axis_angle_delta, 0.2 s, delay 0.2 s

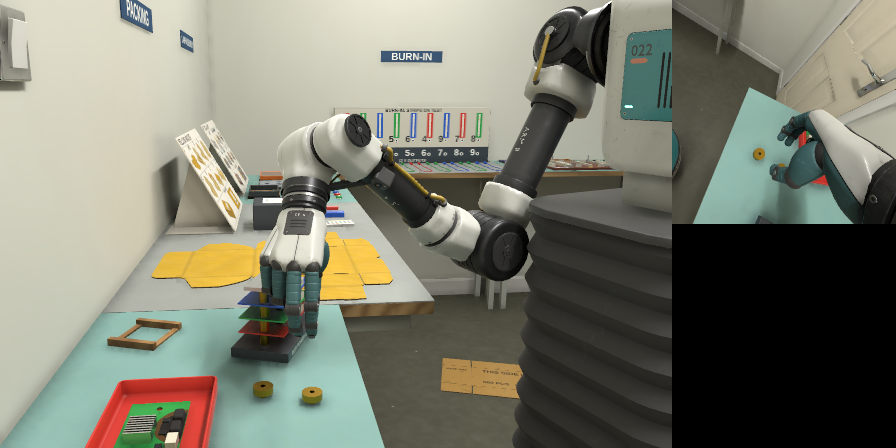R 487 -140 908, -1 0 -100, 56 83 0, 38, tips 15 20 125, 24 73 125, 6 73 125, -9 40 66, -21 39 60. Base. Camera 757 500 1190, -42 -88 -22, -90 43 0

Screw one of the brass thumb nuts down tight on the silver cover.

position: 0.0 1.5 -6.0; rotation: -0.53 -0.38 -0.75 0.2; gripper: 3.8; thumb: 0.0 0.0 0.0; index: 0.0 -0.1 0.0; ring: 0.0 0.0 0.0; little: 0.0 0.0 -0.1
base: 0.0 0.0 0.0
